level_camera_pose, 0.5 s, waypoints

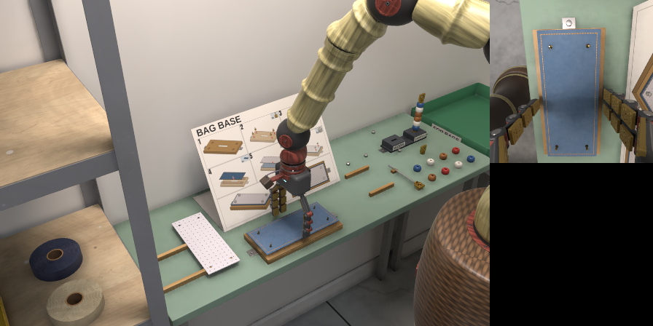R 94 931 1067, 0 100 -1, -54 1 84, 109. Base. Camera 975, -2 57 82, 100 4 0
R523733517500600499446501584109 B500500500

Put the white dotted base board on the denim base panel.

R503725512501600499410501544106
